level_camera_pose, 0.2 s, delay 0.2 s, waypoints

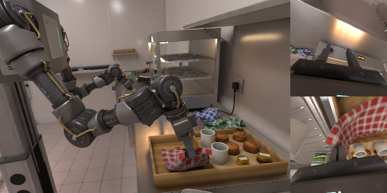R 116 328 456, 31 94 -12, -1 13 99, 3. L -85 339 1131, 52 84 14, -26 0 97, 50. Base. Camera 456, -2 30 95, 100 7 0
R529582364531594488499513599003 L479585533552584514474500597050 B500500500

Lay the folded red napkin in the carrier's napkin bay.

R529585369531594489498512599005 L479585533552584515474499596050 B500500501
